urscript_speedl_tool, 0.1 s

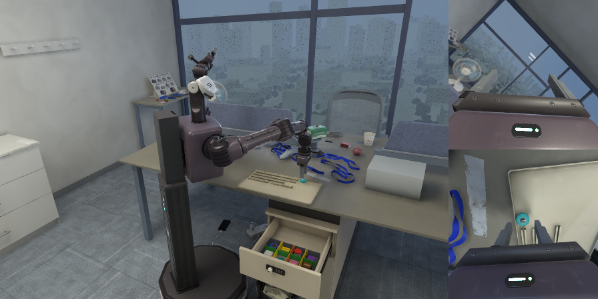R 408 813 1569, 0 100 -1, -51 0 -86, 48. L -101 181 1940, 21 -30 93, 66 -65 -36, 110. Base. Camera 1179, -2 38 93, 100 5 0

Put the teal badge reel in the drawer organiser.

speedl(in_tool([0.000, -0.003, 0.082, 0.03, 0.00, 0.00]), a=5) # right
rq_move(148) # right
speedl(in_tool([0.000, 0.000, 0.000, 0.00, 0.00, 0.00]), a=5) # left
rq_move(0) # left
set_base([0.000, 0.000, 0.00])
